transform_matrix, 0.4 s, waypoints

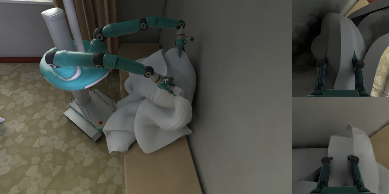R 784 163 1049, 77 37 -51, 25 -92 -29, 25. L 633 517 1046, 52 -38 -77, -16 -93 34, 42. Camera 952 -527 1841, -29 53 -80, 79 60 11
right matrix: 0.581 0.250 0.775 0.784 -0.097 -0.924 0.371 0.163 0.808 -0.290 -0.512 1.049; gripper: 0.025
left matrix: 0.840 -0.160 0.519 0.633 0.055 -0.925 -0.375 0.517 0.540 0.344 -0.768 1.046; gripper: 0.042

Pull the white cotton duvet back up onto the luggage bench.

right matrix: 0.627 0.234 0.743 0.785 -0.114 -0.916 0.386 0.164 0.770 -0.327 -0.548 1.015; gripper: 0.015
left matrix: 0.854 -0.166 0.494 0.644 0.034 -0.928 -0.370 0.512 0.520 0.332 -0.787 1.003; gripper: 0.034
